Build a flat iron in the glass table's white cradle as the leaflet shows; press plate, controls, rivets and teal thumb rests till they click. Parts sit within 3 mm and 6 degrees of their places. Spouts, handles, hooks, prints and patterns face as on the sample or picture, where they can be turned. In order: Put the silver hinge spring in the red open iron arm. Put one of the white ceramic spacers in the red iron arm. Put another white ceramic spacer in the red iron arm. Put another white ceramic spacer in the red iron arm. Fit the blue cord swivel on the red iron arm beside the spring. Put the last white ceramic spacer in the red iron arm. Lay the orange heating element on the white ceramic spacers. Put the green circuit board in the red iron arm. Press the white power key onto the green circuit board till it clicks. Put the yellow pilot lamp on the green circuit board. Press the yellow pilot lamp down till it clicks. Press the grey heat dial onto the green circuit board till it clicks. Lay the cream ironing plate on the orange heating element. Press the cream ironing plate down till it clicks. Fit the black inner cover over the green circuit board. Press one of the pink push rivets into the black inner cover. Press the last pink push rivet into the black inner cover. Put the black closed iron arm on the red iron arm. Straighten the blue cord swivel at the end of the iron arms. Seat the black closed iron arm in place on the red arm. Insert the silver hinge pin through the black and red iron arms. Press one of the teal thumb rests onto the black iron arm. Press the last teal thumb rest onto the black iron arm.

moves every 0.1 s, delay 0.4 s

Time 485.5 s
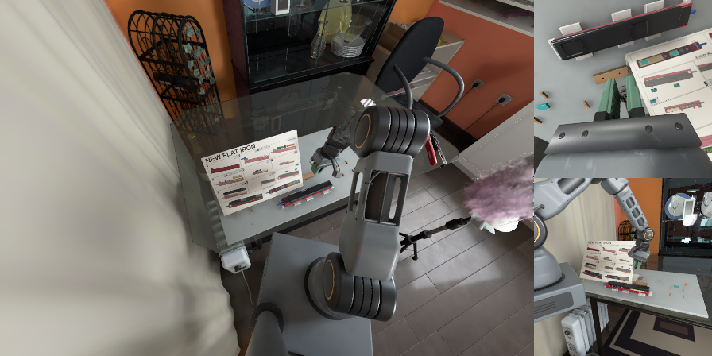C557 R557667366478597492410476463013e558555315 E512558

R470512451503500493500
R478519463502500495500
R485526474501500496500
R493528488
R497527495
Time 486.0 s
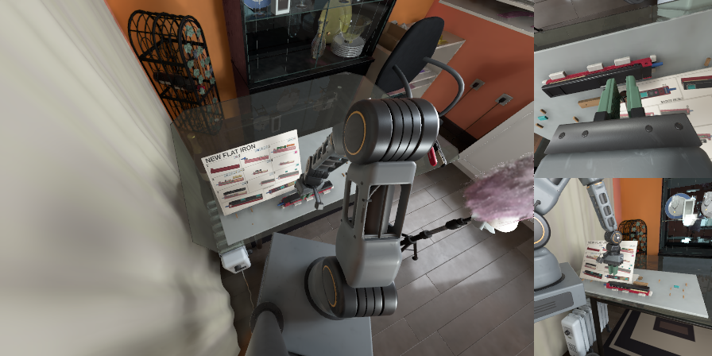C557 R540671337494600498408494463013e545544303 E512558

R499524499500500500500
R500522500
R500519500
R501514500
R500508500
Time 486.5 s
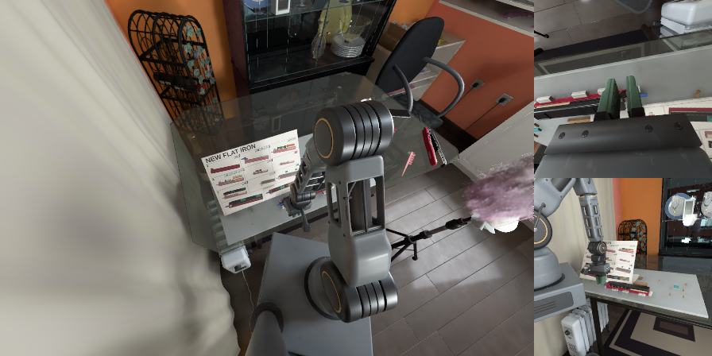C557 R533684325500600500407500462013e536551310 E512558

hold
R500500500
hold
hold
hold
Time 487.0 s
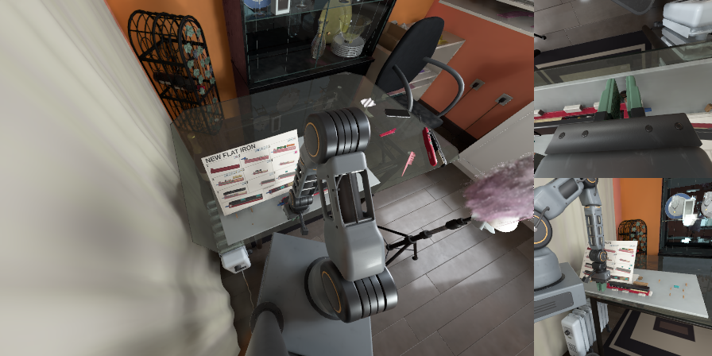C557 R533693325500600500407500462013e534559316 E512558

R500499501
R499500502
R499500503
R498500504
R498500505
R498500505
R498500505
R498499504
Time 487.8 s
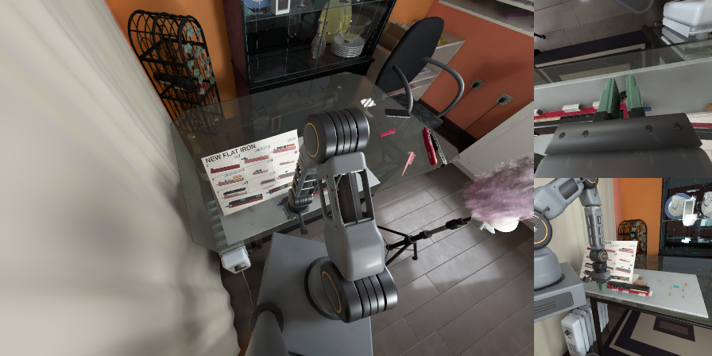C557 R532693326500600500407500462013e534559316 E512558

hold
R500500500
hold
hold
hold
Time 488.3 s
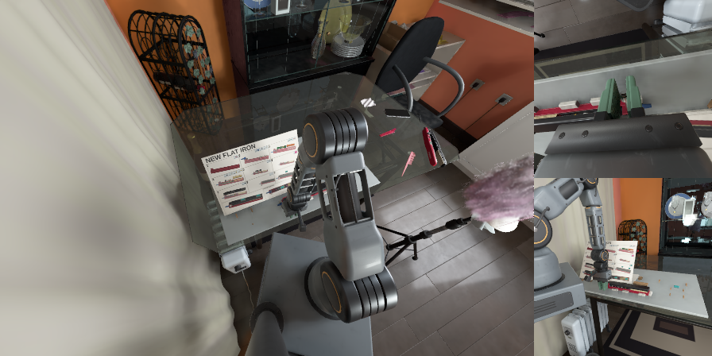C557 R531693328500600500407500462013e533559316 E512558

R499500504
R497500507
R496500509
R496499509
R497499509
R497500508
R497500507
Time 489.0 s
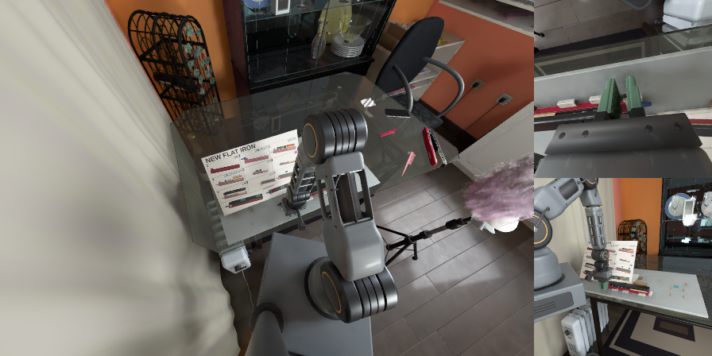C557 R531693330500600500407500462013e533559317 E512558

R497500505
R499500503
R500500501
hold
hold
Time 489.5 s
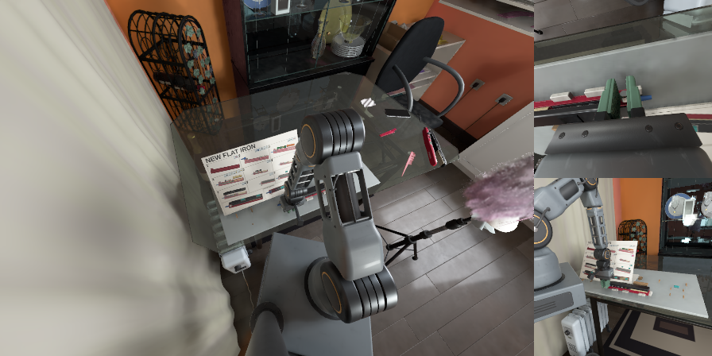C557 R529693334500600500407500462013e533560317 E512558

R500500500500500500515
hold
hold
hold
hold
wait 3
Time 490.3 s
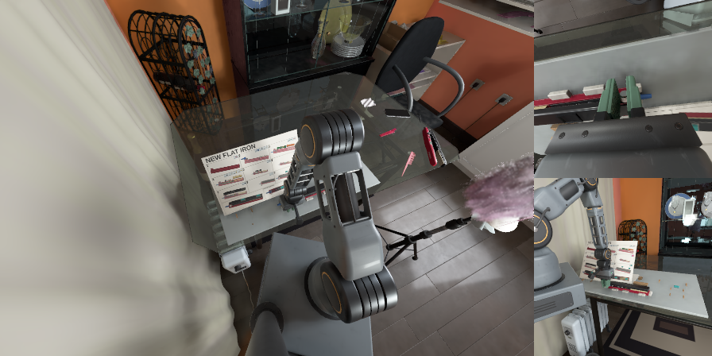C557 R528693335500600500407500462017e532560317 E512558

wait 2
R501498497
R502496494
R502492495
R502488498
R501487498
R499486499500499500500
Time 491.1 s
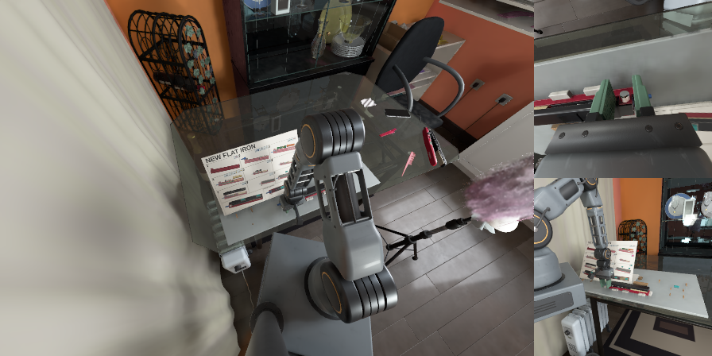C557 R529692334500600500407500462028e533560317 E512558

R495479500500496500500
R490471500500492500528
R480470498500482500500
R470473497500474500500
R465475497499470500500
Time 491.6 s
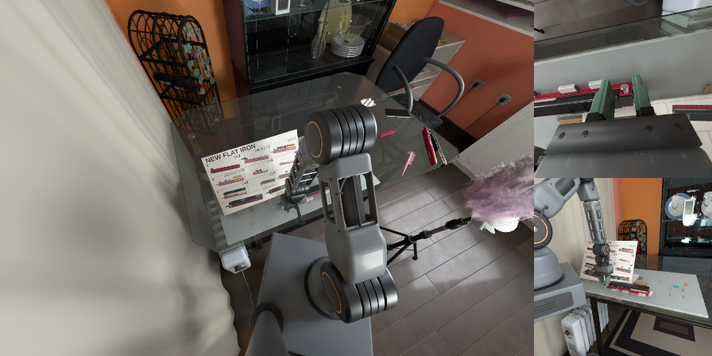C557 R529685333500600500408500461028e534554313 E512558

R465475497499470500500
R465475497500470500500
R465475497500470500500
R465475499500469500500
R466476502500469501500
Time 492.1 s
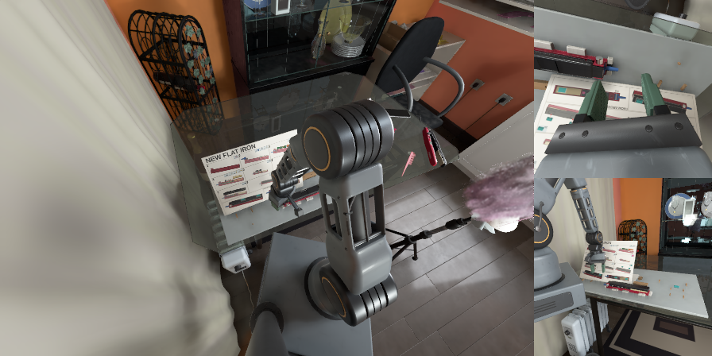C557 R515670332500600500432500427056e530544300 E512558

R467476504500470501500
R468476507499470500500
R469476510499470500500
R470477512500470500500
R471477515500470500500
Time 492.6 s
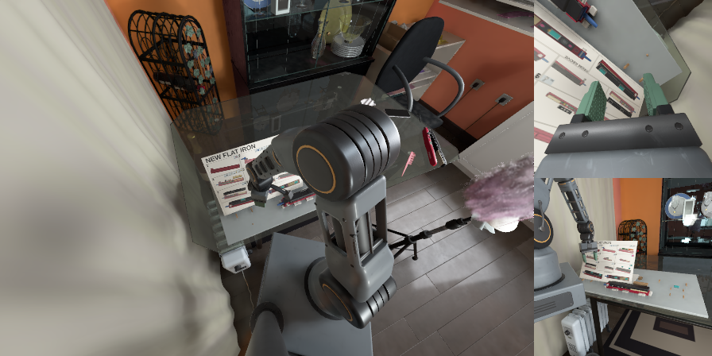C557 R496657332500600500483500401056e526539290 E512558

R473478517500471500500
R476480518500473501500
R479482519500475501500
R481483520500476500500
R482484520500478500500
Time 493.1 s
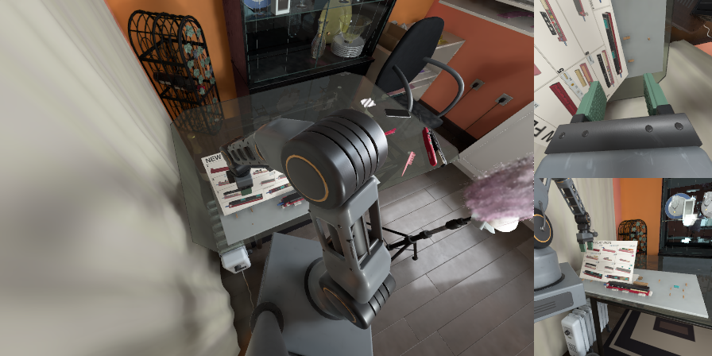C557 R480644338501600500539500408056e522540288 E512558

R482484520500479501500
R483485519500479500500
R483485519500479500500
R482485520500479500500
R483485520500479501500
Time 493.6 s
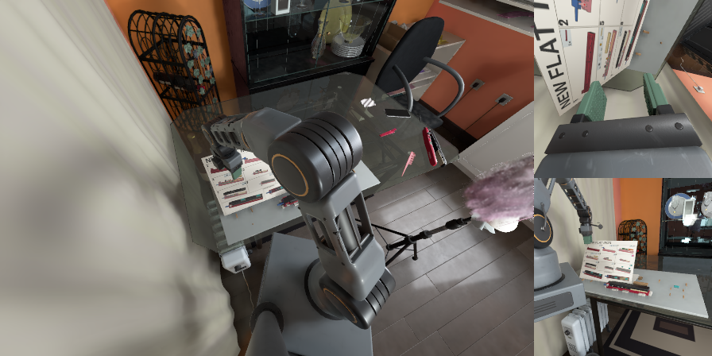C557 R468634349500600500576500434056e518544291 E512558

R484486518500480501500
R488489514501484500500
R492493509501490500500
R496496504500495500500
R499498502
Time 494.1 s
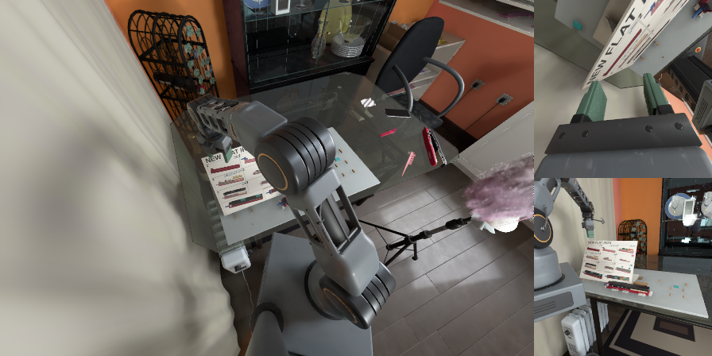C557 R459626359500600499595500469056e512551297 E512558

hold
hold
B501500499
B507500491
B519500477
B533499459
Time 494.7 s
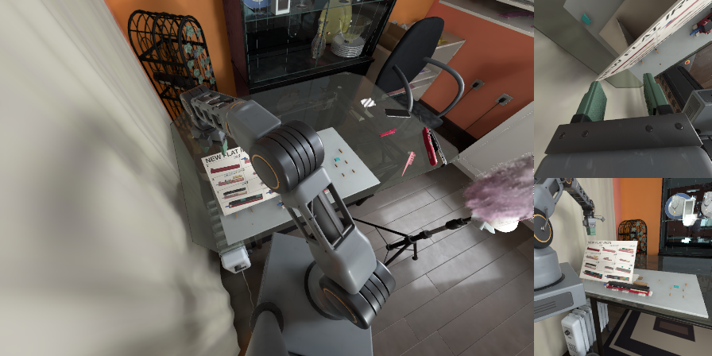C557 R456623363500600500598500482056e510555300 E512558

R503501504 B544498445
B552497436
B557496431
R501501502 B557496431
B556496434
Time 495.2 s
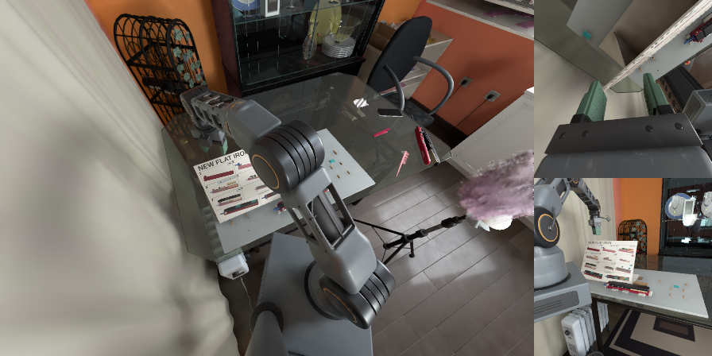C557 R456623363500600500598500482056e510555300 E512558

B550497442
B541498452
R500499498 B529499467
R499499497 B516499483
R498499496 B506499497
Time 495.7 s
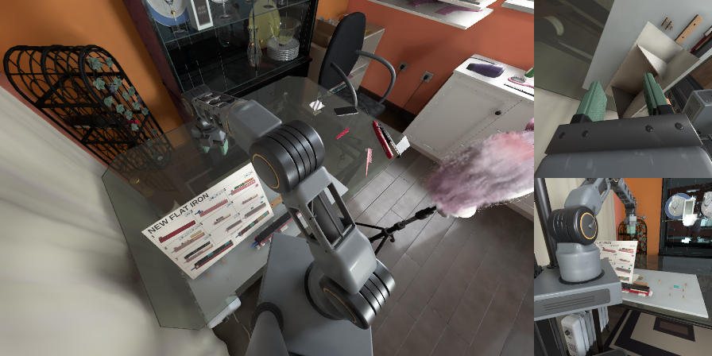C557 R456623363500600500598500482056e510555300 E512558

R498499497 B503499509
B506499520
B510500530
B513500539
R499500499 B517500548
